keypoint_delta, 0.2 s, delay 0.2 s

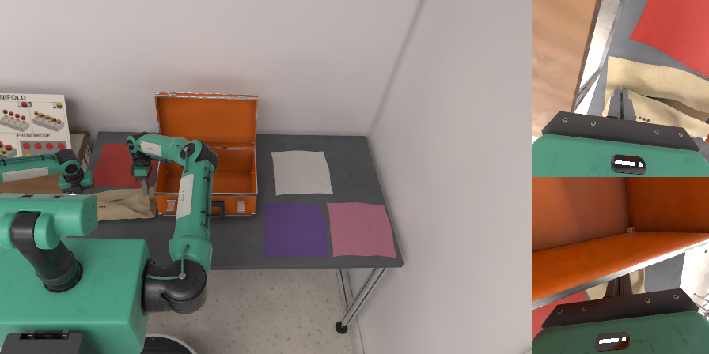R -378 1258 938, 3 91 -41, 7 -41 -91, 2. L -609 1274 909, 1 100 -1, 96 0 28, 2. Base. Camera 1329, 6 77 64, 100 -8 0

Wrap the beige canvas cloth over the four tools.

R501518506499497495499501504 L501513503504501501496501498 B500500500
